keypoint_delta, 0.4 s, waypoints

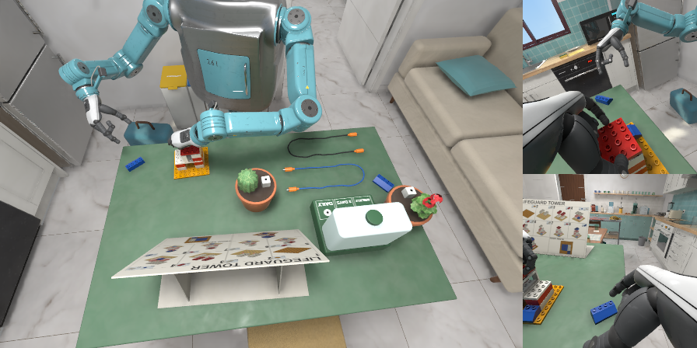R -485 646 571, 61 79 -9, -13 -1 -99, 53, tips 15 1 125, 15 93 126, 6 44 74. L -240 654 515, -7 92 38, 99 1 15, 35, tips 16 -13 114, 16 -80 115, 7 -45 63. Base. Camera 756, 1 85 52, 100 -1 0

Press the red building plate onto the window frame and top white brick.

R500500500499500495500500504t500500500i500500500m500500500 L499506499487499499517500504t501475494i502524492m500500500 B500500500
